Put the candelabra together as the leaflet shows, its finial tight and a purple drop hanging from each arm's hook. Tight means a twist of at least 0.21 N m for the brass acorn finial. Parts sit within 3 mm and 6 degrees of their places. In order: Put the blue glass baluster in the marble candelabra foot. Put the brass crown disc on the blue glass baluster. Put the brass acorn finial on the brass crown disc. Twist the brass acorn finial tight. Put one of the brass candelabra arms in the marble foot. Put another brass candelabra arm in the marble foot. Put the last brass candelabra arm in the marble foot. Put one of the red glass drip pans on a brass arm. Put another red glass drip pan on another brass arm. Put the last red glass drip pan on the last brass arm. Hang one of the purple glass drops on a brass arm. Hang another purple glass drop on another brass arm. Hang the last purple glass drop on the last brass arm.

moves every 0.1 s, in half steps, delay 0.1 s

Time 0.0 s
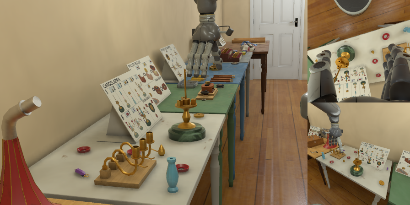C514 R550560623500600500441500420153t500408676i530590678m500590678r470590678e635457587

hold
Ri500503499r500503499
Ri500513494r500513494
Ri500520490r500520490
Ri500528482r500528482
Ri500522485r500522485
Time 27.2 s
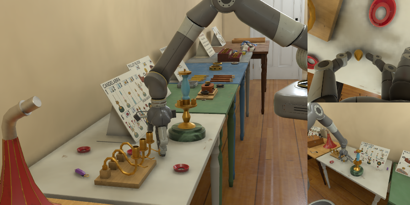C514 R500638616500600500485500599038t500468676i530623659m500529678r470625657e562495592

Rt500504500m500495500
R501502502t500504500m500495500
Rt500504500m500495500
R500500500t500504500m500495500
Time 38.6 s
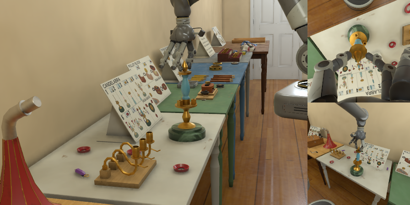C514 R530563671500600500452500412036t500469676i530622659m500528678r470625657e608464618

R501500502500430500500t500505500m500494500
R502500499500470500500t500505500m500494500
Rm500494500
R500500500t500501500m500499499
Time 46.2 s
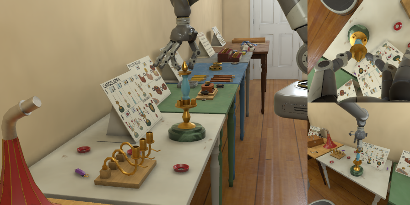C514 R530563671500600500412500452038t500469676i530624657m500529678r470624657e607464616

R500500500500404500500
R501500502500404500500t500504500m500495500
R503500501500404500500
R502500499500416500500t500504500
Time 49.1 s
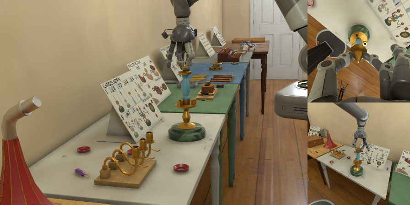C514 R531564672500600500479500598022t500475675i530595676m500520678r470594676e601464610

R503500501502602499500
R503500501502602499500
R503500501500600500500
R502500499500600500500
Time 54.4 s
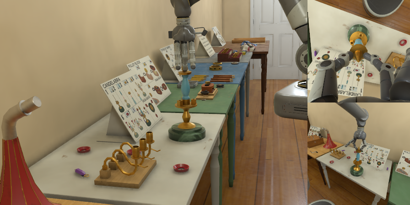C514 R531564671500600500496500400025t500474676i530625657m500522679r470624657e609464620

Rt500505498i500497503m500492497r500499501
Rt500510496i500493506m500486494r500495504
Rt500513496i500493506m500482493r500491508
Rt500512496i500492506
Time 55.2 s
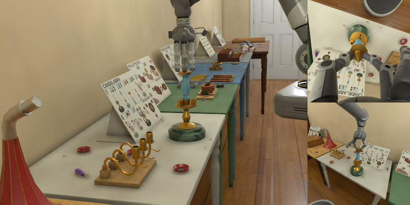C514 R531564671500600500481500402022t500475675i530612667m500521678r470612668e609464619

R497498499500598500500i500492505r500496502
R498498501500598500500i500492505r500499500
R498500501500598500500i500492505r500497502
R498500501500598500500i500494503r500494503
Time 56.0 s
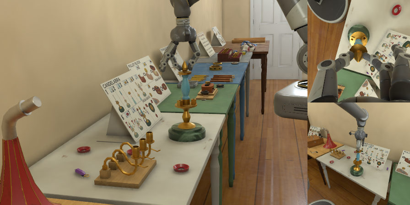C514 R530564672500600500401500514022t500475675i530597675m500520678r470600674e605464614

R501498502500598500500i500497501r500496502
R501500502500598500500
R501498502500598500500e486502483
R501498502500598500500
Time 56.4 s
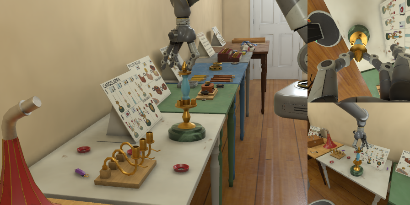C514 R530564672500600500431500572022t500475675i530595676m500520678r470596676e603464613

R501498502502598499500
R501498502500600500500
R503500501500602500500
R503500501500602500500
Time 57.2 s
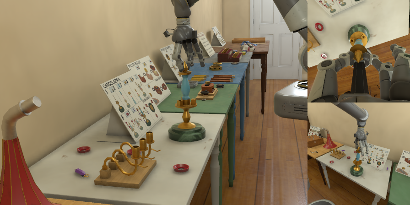C514 R531564672500600500579500562022t500475676i530594676m500520678r470596676e598465605

R502498499502604499500
R502498499502602499500
R502500499500602500500
R502500499500602500500
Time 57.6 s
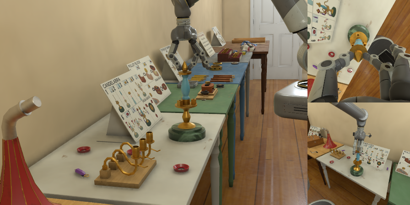C514 R531564672500600500599500486022t500475676i530594676m500520678r470596676e594466601

R500498500500604500500
R499498498500606500500
R499498498500590500500
R500498500500546500500
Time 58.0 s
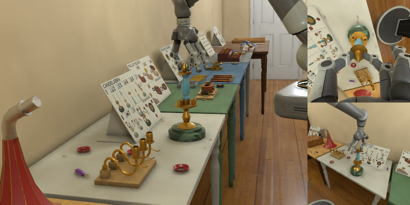C514 R531564671500600500559500419022t500475676i530594676m500520678r470596676e590468596

R500498500500512500500
hold
hold
Rt500507498m500490497r500499500
R500496500500496500500t500501500m500498500r500499500
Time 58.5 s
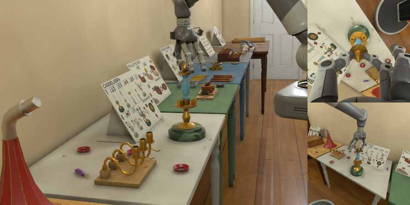C514 R531564671500600500549500413022t500475676i530594676m500520678r470596676e589469596

R500496500500486500500t500499500m500501500r500501500
R502498499500470500500t500497500m500502500r500501500
R502500499500438500500t500496499m500503499
R503500501500408500500t500494499i500506497m500507499r500505497
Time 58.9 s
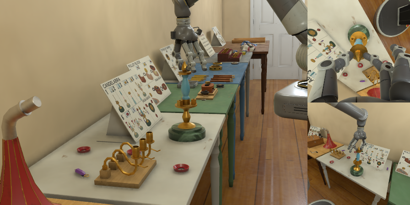C514 R531564671500600500564500423027t500473676i530594676m500523678r470596676e591468598

R501500502500396500500t500494500i500516491r500515491
R501500502500396500500t500497500i500517491m500505500r500517490
R500500500500396500500i500516490r500516490
R498500501500394500500i500514490r500515489
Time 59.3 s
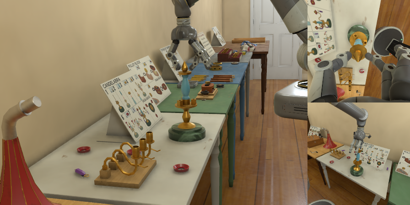C514 R531564672500600500598500481038t500468675i530607670m500529678r470608669e595466601

R499500503500396500500i500513490r500511491
R501500502500400500500r500508493
R500500500498400501500
R500500500498400501500i500502498
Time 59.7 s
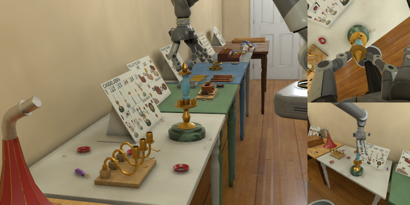C514 R531564672500600500575500566038t500468675i530623658m500529678r470623658e599465606

R498500501500402500500
R498500501500400500500
R500500500500400500500
R500500500500400500500
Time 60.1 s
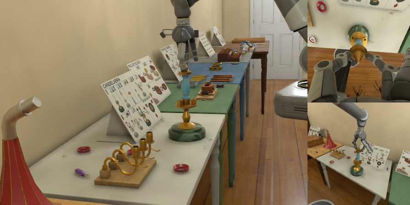C514 R531564672500600500517500599038t500468675i530624657m500529678r470624657e601465609

R500500500500400500500
R498498501500402500500
R499498498500402500500
R500500500500400500500
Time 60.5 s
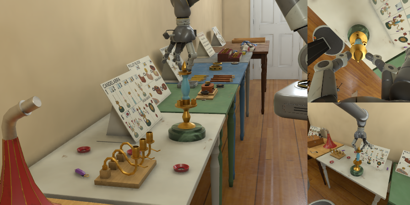C514 R530564672500600500435500576038t500468675i530624657m500529678r470624657e603464612

R499500498500400500500
R499500498500400500500
R499500498500400500500
R502500499500400500500
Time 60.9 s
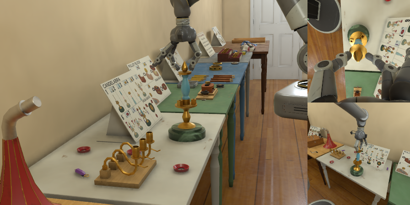C514 R530564671500600500400500508038t500468675i530624657m500529678r470624657e605464615

R502500499500402500500
R500500500500402500500t500504500m500496500
R500500500500400500500
R502500499499406498500m500496500
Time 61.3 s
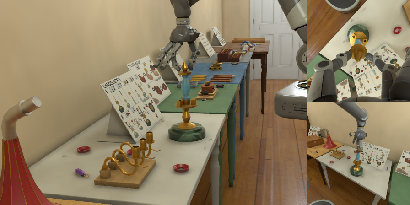C514 R530564671499600500423500436036t500469675i530624657m500528678r470624657e608464618

R502500499500440500500t500504500m500496500
R500500500500478500500t500504500m500496500
Rm500496500
Rt500500501m500496500
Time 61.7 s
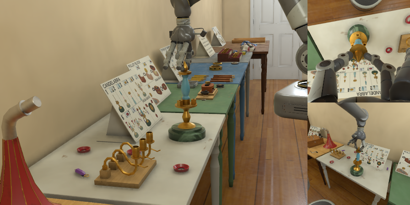C514 R531564671500600500452500412028t500473675i530624657m500524678r470624657e608464619

Rt500499500m500496500
Rt500504499i500500501m500494498
Rt500517494i500496504m500477490r500495504
Rt500528488i500493506m500462480r500493506
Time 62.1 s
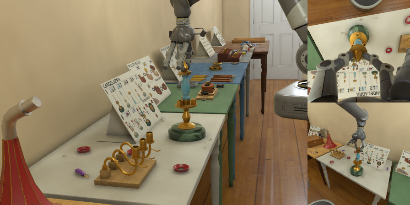C514 R530564671500600500452500412023t500474675i530624657m500520677r470624658e608464619

Rt500531485i500493506m500457475r500492506
Rt500531486i500492506m500457475r500492506
R500498500500520500500t500530486i500492506r500492506
R498498501500560500500i500492506r500492505
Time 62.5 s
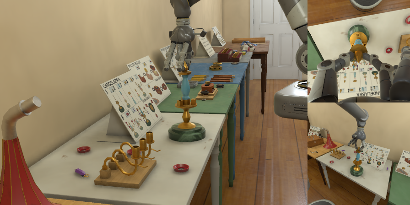C514 R531564671500600500446500416021t500476675i530615665m500520677r470614665e608464618

R498498501500588500500i500492505r500492505
R498498501502596499500i500492505r500492505
R498498501502598499500i500492505r500492505
R498498501501598502500i500492505r500492504
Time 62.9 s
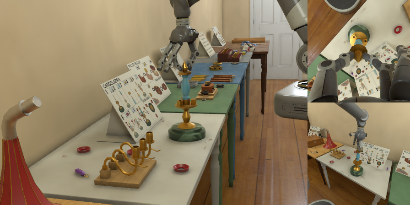C514 R530564671500600500404500472020t500476675i530605671m500520677r470604671e606464616

R499498503501598502500i500493504r500492504
R499498503500598500500i500496502r500493504
R499498503500598500500e486502483
R501498502500596500500i500499500
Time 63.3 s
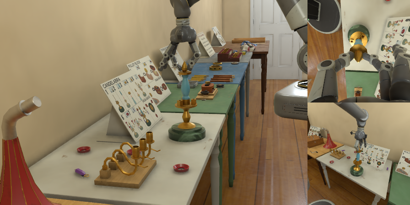C514 R530564672500600500411500546020t500476675i530599675m500519677r470596676e604464613

R501498502500598500500i500498501
R501498502500600500500
R501498502500600500500i500497501
R501498502500602500500
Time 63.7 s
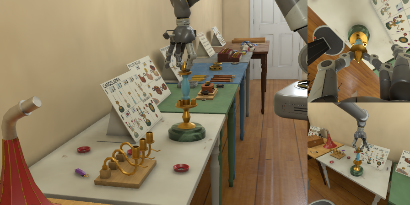C514 R530564672500600500459500591020t500476675i530597676m500520677r470595676e602464611

R501498502500602500500
R503498501500604500500
R503498501500604500500
R503498501500602500500
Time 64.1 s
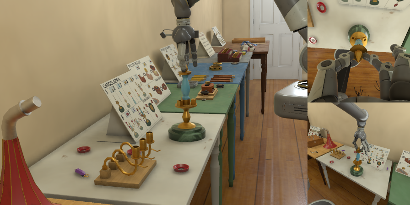C514 R531564672500600500546500589021t500476675i530595676m500520677r470595676e600465607

R503498501500602500500
R502498499499602498500
R502498499499600498500
R502498499500588500500
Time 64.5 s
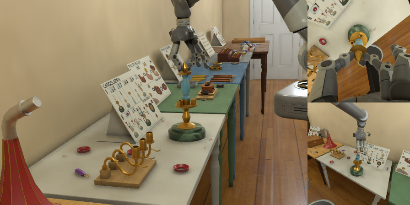C514 R531565672500600500592500539020t500476675i530595676m500520677r470595676e597465605

R502498499500570500500
R502498499500554500500
R502498499500542500500
R502496499500524500500
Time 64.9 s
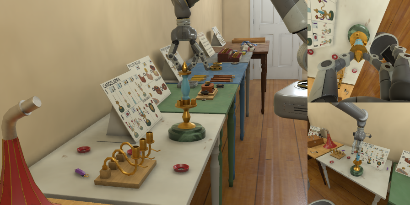C514 R531565672500600500599500486021t500476675i530595676m500520677r470595676e595466602

hold
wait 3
Rt500517494m500474489
Rt500502499m500497499
R502494499t500499500m500501500
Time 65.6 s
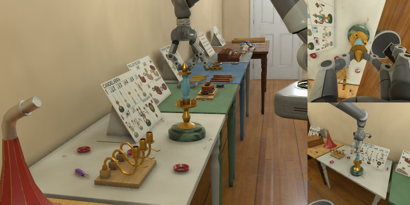C514 R531565672500600500599500484021t500476675i530595676m500520677r470595676e595466602

R500494500t500498500m500502500
Rt500497500m500503500
Rt500495500i500507497m500506500r500507497
Rt500494500i500517491m500507500r500517491
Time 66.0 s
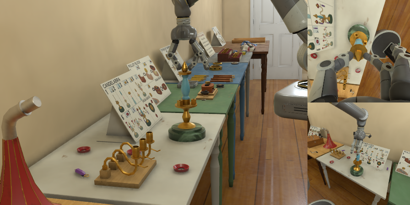C514 R531564672500600500599500483028t500472675i530595676m500523678r470595676e595466602

Rt500497500i500519489m500505500r500522486
Ri500516489r500518487
Ri500513490r500514489
Ri500511492r500509493
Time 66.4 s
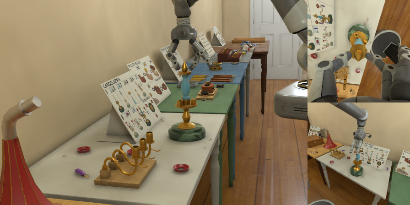C514 R531564671500600500599500483037t500468675i530615665m500529678r470617663e595466602

Rr500506495
Ri500504497
hold
hold
R502482499
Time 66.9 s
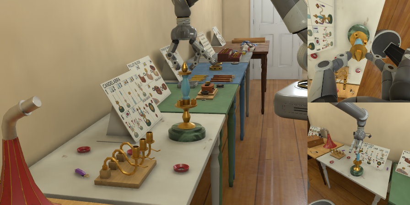C514 R531564671500600500599500483037t500468675i530624658m500529678r470624657e595466602

R499464494
R493468472
R485486442
R472508412502496499500
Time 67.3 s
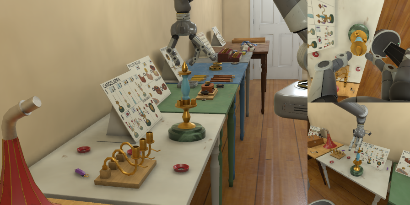C514 R530558669500600500599500483037t500468675i530624657m500529678r470624657e597465600

R463524392502492499500
R457534386500492500500
R454542388499492498500
R452546389499490498500
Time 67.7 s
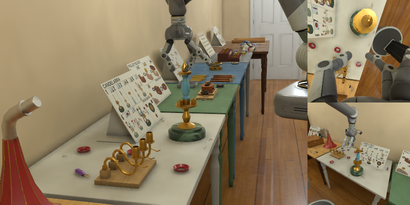C514 R521564644500600501599500488037t500468675i530624657m500529678r470624657e599463591

R450550393498490501500
R449552396498490501500
R448554398500490500500
R445556400501490502500
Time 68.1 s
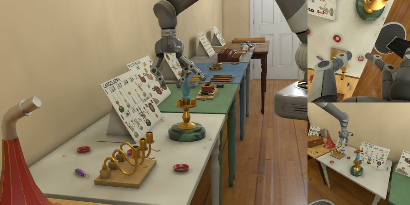C514 R510575620501600500600499495037t500468675i530624657m500529678r470624657e592467583

R445558400499490503500
R445560405498492501500
R444562410498492501500
R449562423499494503500
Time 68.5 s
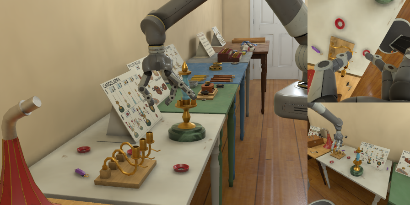C514 R498588598501600500600499502037t500468675i530624657m500529678r470624657e581476575

R461556440499496503500
R478546469
R492538491
R498522501
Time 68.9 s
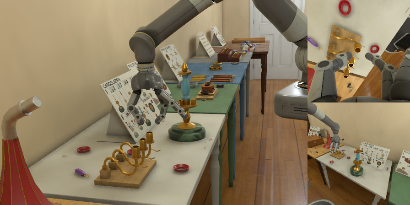C514 R490600587501600500600499505037t500468675i530624657m500529678r470624657e574483571

hold
hold
hold
hold
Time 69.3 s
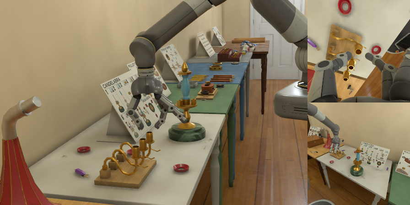C514 R490602587500600500600500505037t500468675i530624657m500529678r470624657e574483571

hold
R500524500
R502548499
R502546499
R500528500t500503500m500497500
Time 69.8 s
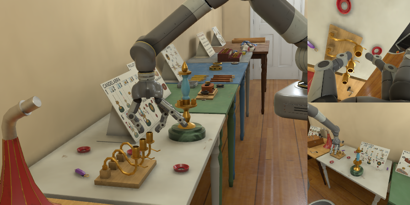C514 R490609587500600500600500505037t500468675i530624657m500529678r470624657e571486571

R500512500t500504500m500496500
R500504500
Rt500504500m500496500
Rt500504500m500496500
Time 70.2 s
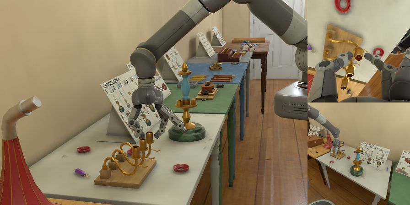C514 R490612587500600500600500505031t500472675i530624657m500525678r470624657e570487571

Rm500496500
Rt500504500m500496500
Rm500496500
Rt500504501m500496501
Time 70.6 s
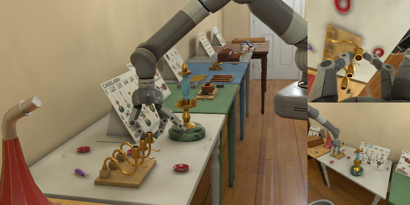C514 R490612587500600500600500505022t500476675i530624657m500521678r470624657e570487571

Rt500499500m500496500
R500498500t500505498m500492497r500499501
R500488500t500516493i500497503m500475488r500494505
R500476500t500528487i500493506m500461477r500493506
R502470499t500531485i500492507m500458475r500492506
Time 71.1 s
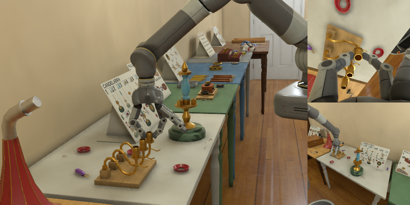C514 R490611587500600500600500505018t500477675i530624658m500517677r470623658e571487571

R502466499i500492506r500492506
R500466500i500492506r500492506
R501466502i500492506r500492505
R501478502i500492505r500492505
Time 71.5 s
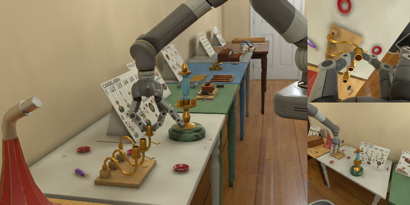C514 R490603587500600500600500505016t500478675i530613666m500517677r470612667e574483571

R500492500i500493505r500492505
Ri500496502r500492505
Ri500496502r500492505
R504496502i500500499r500492504
